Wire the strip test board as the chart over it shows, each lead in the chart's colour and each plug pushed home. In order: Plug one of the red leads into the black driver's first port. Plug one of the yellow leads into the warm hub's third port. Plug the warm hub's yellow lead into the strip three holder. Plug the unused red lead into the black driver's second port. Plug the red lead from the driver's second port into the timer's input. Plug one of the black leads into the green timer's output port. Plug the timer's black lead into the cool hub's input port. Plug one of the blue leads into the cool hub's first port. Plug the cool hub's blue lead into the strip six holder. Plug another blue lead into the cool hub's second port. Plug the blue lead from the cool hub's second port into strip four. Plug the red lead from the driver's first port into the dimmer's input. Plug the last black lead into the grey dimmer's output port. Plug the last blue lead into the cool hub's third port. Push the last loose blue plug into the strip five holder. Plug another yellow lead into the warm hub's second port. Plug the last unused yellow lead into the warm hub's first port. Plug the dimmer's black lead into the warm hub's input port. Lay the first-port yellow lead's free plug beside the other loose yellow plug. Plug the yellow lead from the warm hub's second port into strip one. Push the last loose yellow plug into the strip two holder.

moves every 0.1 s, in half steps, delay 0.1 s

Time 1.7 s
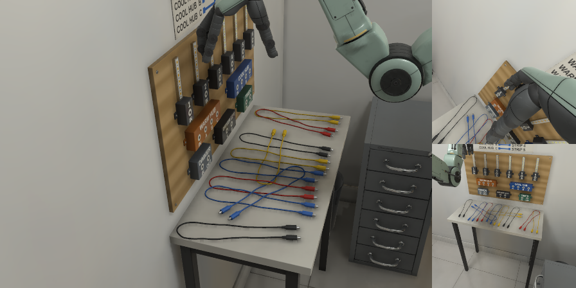C532 R507586474500600500400500501115t519487648i527625649m505626650r484626645e585597464

hold
Rm500498500
Ri497500500m500477498r500488501
Ri495500500m501448482r500451492
Ri493500499m502437455r502430465
Rm502455450r503442438
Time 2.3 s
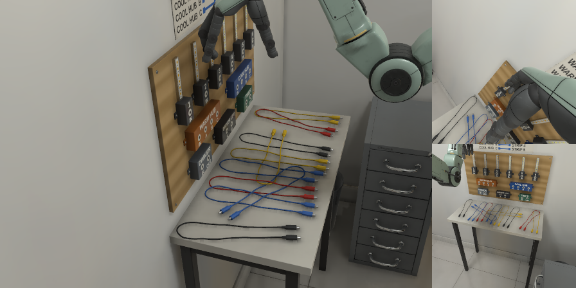C532 R507586474500600500400500501105t519487648i524625649m505597645r484605646e585597464

Rm502482466r503474446
hold
Rm500499493
Rm500499494
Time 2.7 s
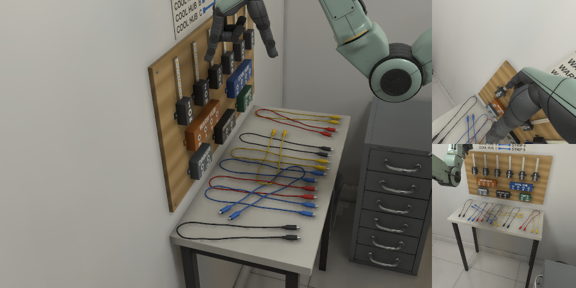C532 R507586474500600500400500501081t520487647i520621650m508553596r486548584e585597464

R506506497
R513516491
R522530484
R534544475500502502500
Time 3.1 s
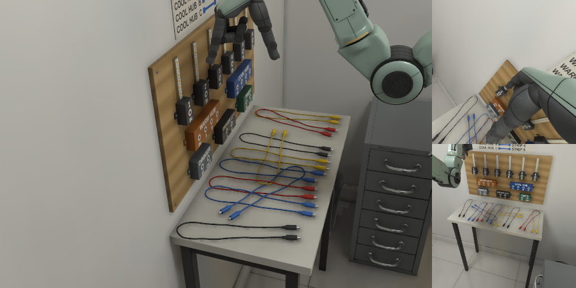C532 R508587473500600500400500501080t520487647i520621650m508552589r486548580e587599463

R545558467
R555568462
R560576460
R564582457500502500500
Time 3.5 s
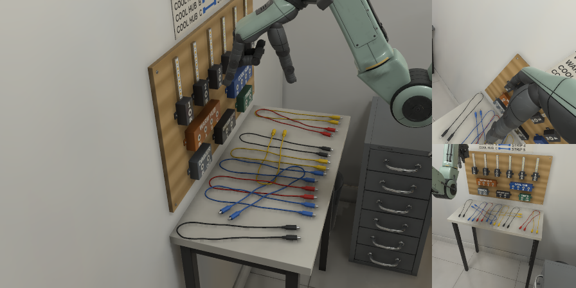C532 R517599467498600500400498502080t520487647i520621650m508552589r486548580e598611457

R568584453
R572586453
R571588451500500498500
R572590453
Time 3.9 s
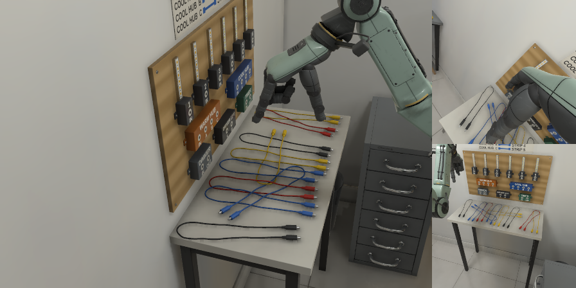C532 R532618457498600501400498502080t520487647i520621650m508552589r486548580e619626449

R572588453500500498500
R572584453500500496500
R568578457
R562574460498498498500i500501500
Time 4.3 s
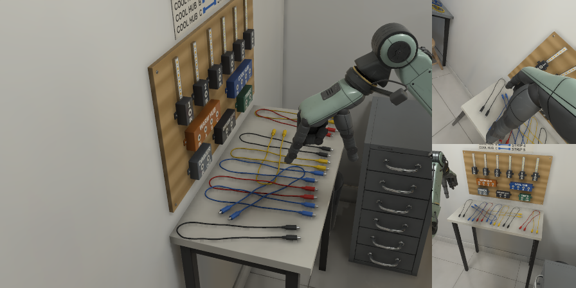C532 R548637446500600501400499503080t520487647i520621650m508552589r486548580e645635442

R557568462498496496500t500503501i500497500
R551558469t500507501i500493500
R538544476t500510501i500491500
R526530483500498500500t500511500i500491500
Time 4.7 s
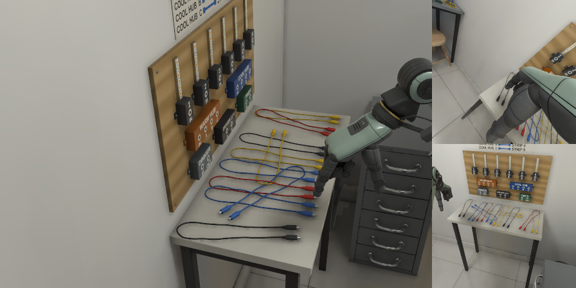C532 R561652438501600500400501501075t520490648i520616650m508552589r486548580e666636439

R515518490t500510500i500491500
Rt500510500i500490498
Rt500510500i500489492
R500500500t500510495i501490486
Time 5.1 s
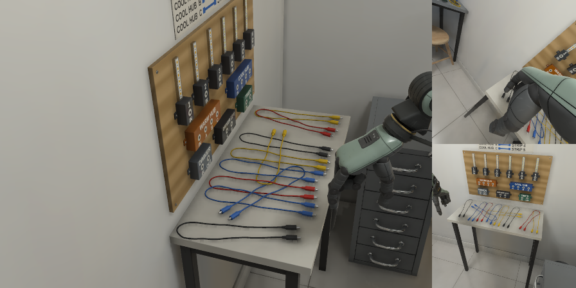C532 R565657435501600500400501501055t520504649i520604650m508552589r486548580e672636440

Rt501511488i502491484
Rt501509484i502492489
Rt501507486i501491495
Rt501507491i501490499
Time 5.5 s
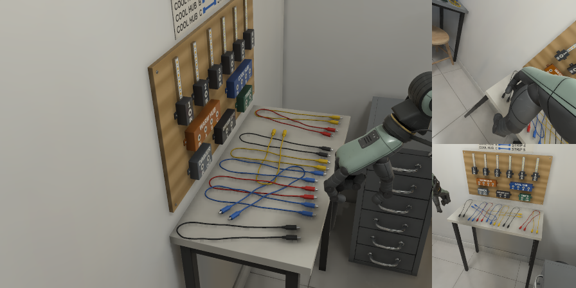C532 R565657435501600500400501500033t521519637i522589632m508552589r486548580e672636440

Rt501509496i501490500
Rt501510499i501495500
Ri500495500
Rt500506500i500497500
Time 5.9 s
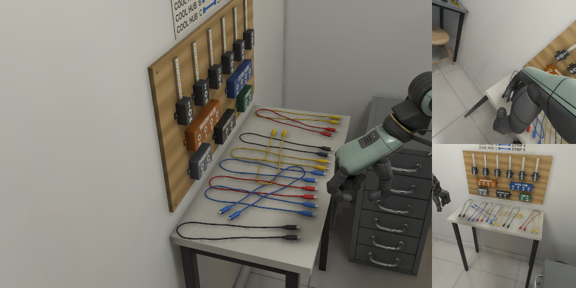C532 R565657435501600500400501500017t522529629i523578631m508552589r486548580e672636440

Rt500506500
Rt500502498i501494497m500501499r500501498
R500492500t500498500i500499500m500501500r500501499e498492500
R500476500t500501500i500501500e498478500
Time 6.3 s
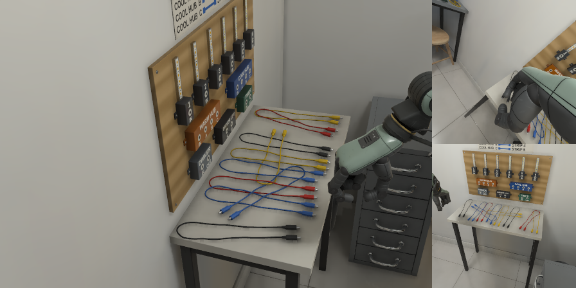C532 R565657435501600500400501500008t522536629i524574630m508552589r486548580e672636440

R500462500t500503499i500499499e496464500
R500452500t501509496i502492496m500500497r500500497e494460501
R500452500t500501500i500501501m500500501r500500501e496460500
R500458500e498460500
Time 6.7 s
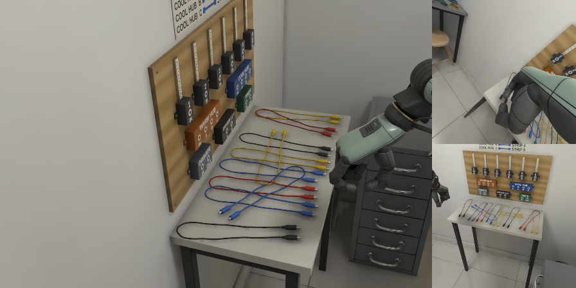C532 R565649435501600500400501500004t523539627i525571628m508553588r486549578e671629440

R500462500m500500502e500460500
R500460500e498460500
R500462500e500460500
R500472500e506460499
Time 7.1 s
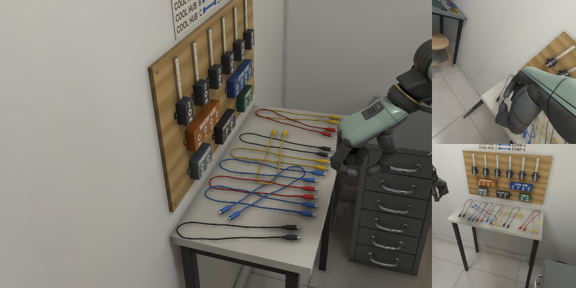C532 R565639435501600500400501500007t523538628i524575631m508553590r486549580e671620440

Re506474499
hold
hold
R500498500
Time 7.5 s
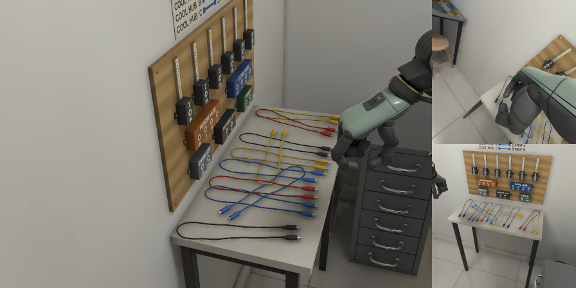C532 R565636435502600500400502500007t523538628i524575631m508553590r486549580e672615440

hold
hold
B500500496
B500500488
B500500478
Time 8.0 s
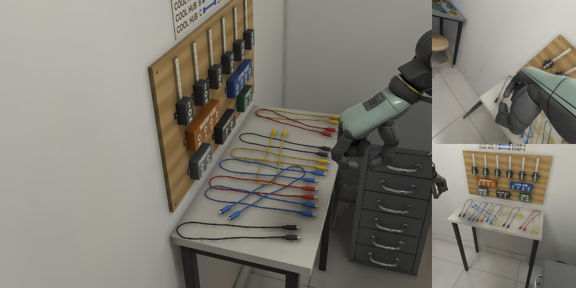C532 R565636436501600500400501501007t523538628i524575631m508553590r486549580e672615440

R500500502 B500500470
B500500463
B500500456
B500500450
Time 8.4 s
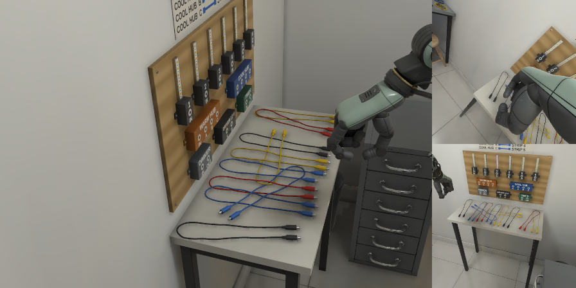C532 R565636446501600500400501509007t523538628i524575631m508553590r486549580e672615440

B500500445
R500500502 B500500441
B500500437
B500500435
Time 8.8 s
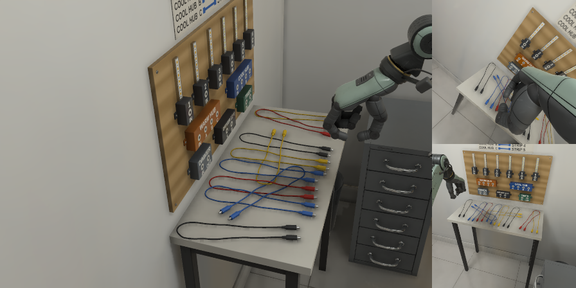C532 R568636465501600500403501526007t523538628i524575631m508553590r486549580e672615442

B500500435
B500500435
B500500436
B500500439
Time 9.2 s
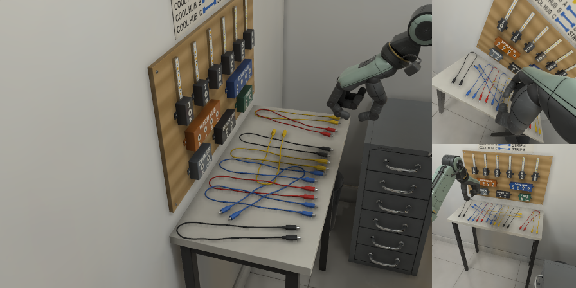C532 R575636488501600499410501545007t523538628i524575631m508553590r486549580e673615444

B500500443
B500500448
B500500453
B500500460
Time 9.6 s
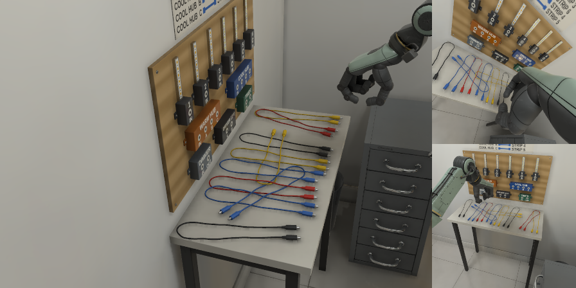C532 R585636506501600499420501560007t523538628i524575631m508553590r486549580e674615445

B500500467
R500500498 B500500475
B500500484
R498498498 B500500493
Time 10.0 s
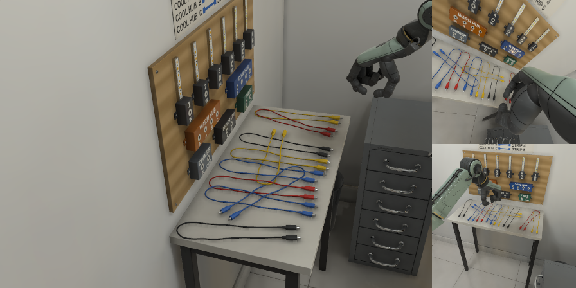C532 R593636516501600499427501568007t523538628i524575631m508553590r486549580e675615446

B504500498
B513500500
B524500501
B535500501
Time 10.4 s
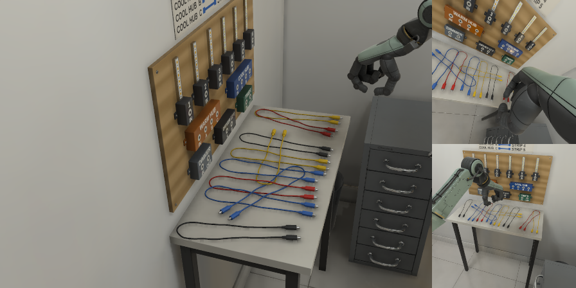C532 R593635518501600499428501569007t523538628i524575631m508553590r486549580e673615448

B544500500
B550500500
B554500500
B556500500
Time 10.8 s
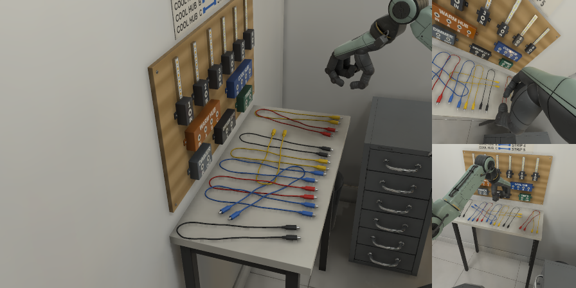C532 R581636529501600499427501569007t523538628i524575631m508553590r486549580e660615461

B555500500
B551500500
B545500500
B537500500
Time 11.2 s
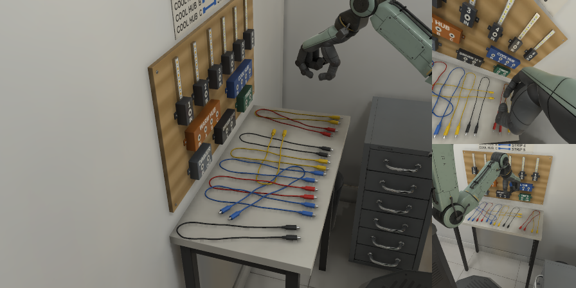C532 R561636548501600499427502569007t523538628i524575631m508553590r486549580e642615477

R504498496500500500500 B527500500
B516500500
hold
R504498498
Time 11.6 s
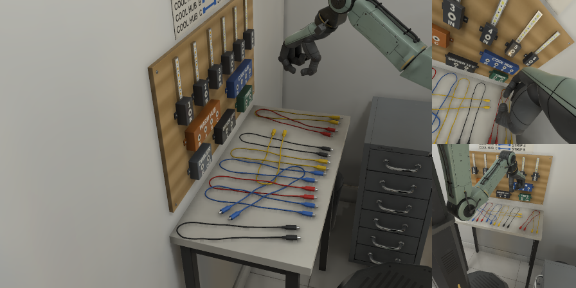C532 R552636556502600499427502569007t523538628i524575631m508553590r486549580e633615486

hold
hold
hold
R497512490496492498500
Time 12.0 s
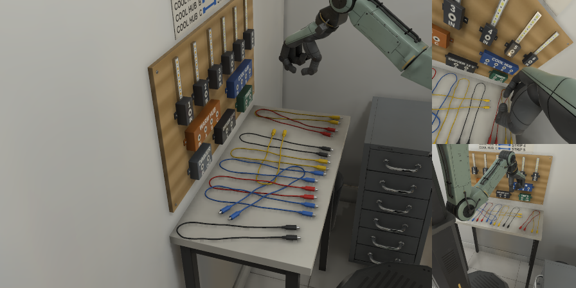C532 R553636556501600499427502569007t523538628i524575631m508553590r486549580e633615486

R497524474494482497500
R496538458489470493500
R492552444485458491500
R489564433481450494500
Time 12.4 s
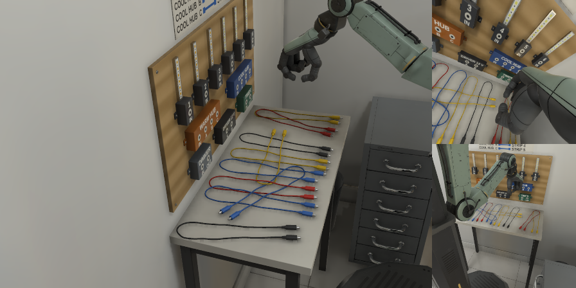C532 R552641550505600494419507558007t523538628i524575631m508553590r486549580e634615485

R488572425477444494500
R490576419478440496500
R489578415476438500500
R491580412474436503500
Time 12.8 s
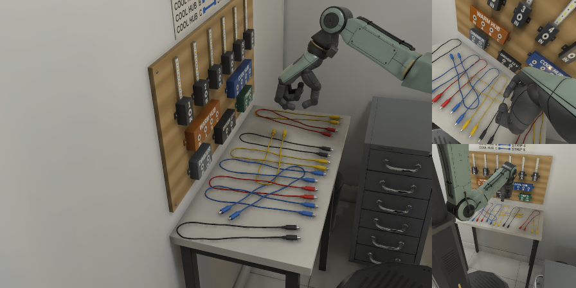C532 R550656534515598484403518518007t523538628i524575631m508553590r486549580e634615485

R491580414474438505500
R492578418475442509500
R492574424477446510500
R495568434479452510500
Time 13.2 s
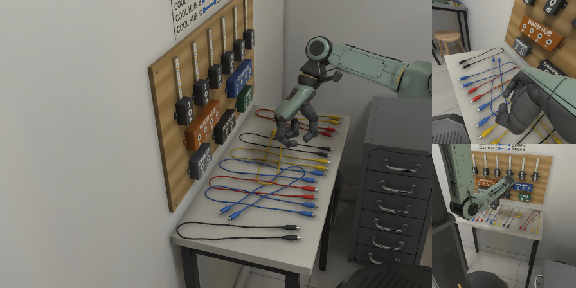C532 R548674514522594475406514469007t523538628i524575631m508553590r486549580e630615489

R497560446481460510500
R498548462485474508500
R498534478488486505500
R499518492494492503500
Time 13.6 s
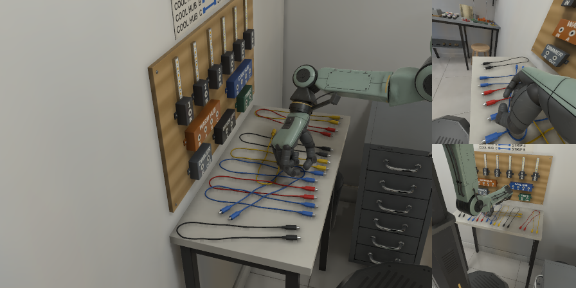C532 R548687502525592469419503441007t523538628i524575631m508553590r486549580e624615494

R500506498
hold
hold
R505506491504500496500t500499500i500501500
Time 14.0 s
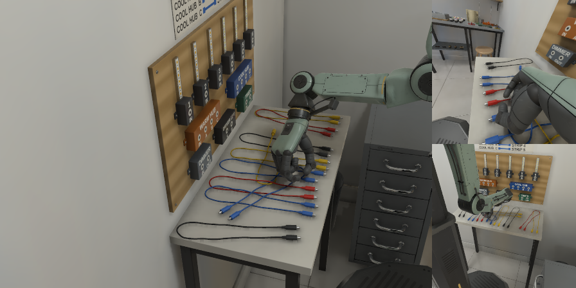C532 R548689501525591468421500438007t523538628i524575631m508553590r486549580e622615495

R510516481509498489500t500496500i499504500
R514524477511496487500
R512528477511496487500t500498500
R509526485507498491500
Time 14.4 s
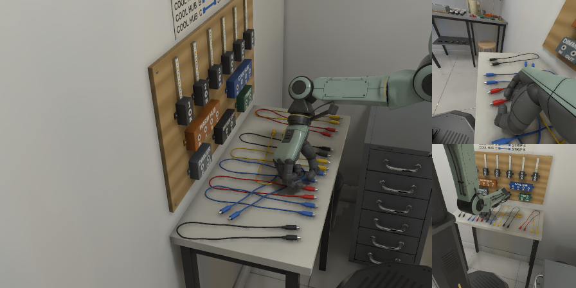C532 R550693498532591473423509437012t522535628i523578631m508553590r486549580e623615494

R503520494
R502512498
hold
hold
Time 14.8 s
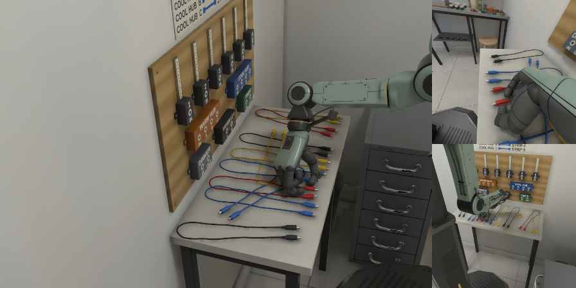C532 R551696496535591476423513437012t523534628i524578630m508553590r486549580e623615494

Rr501500500
R504508500i500501501
R504504500t499503499i500498500m500500498r500500499
R504502500t500508497i501493498m500500496r500500497
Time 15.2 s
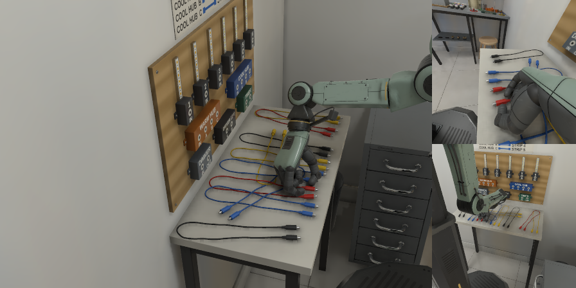C532 R551696496535591477423513437012t523534628i524578630m508553589r487549580e623615494

R502502500t501515494i502487494r500500496
R502502500500500498500t502517493i503485493m500500496
Rt501512496i502490496m500500496r500500497
Rt501507499i501493498m500500496r500500497
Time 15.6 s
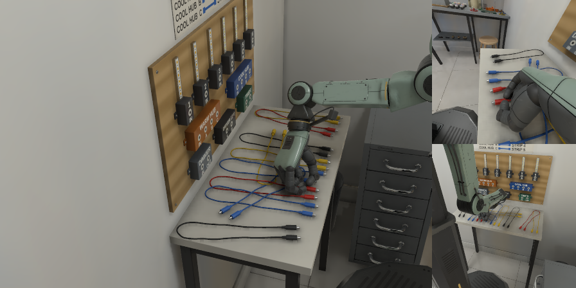C532 R551696496535591477424514437000t523544624i525571628m508553584r487549576e624615494

R502504500t501504500i501494498m500500496r500500497
Rt500502501i500495498m500500497r500500497
R502506500t500499503i500497500m500500499r500501498
Rt500498503i500499500m500500502r500501501
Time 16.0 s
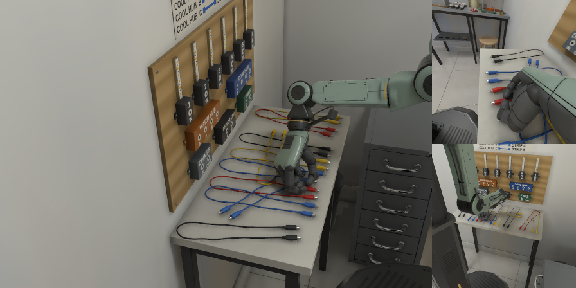C532 R551696496535591477424514437000t523545625i524571629m508553580r487549572e623615494

Rm500500504r500500503
Rm500500504
Rt500501501i500497500m500500503r500500502
R502500498
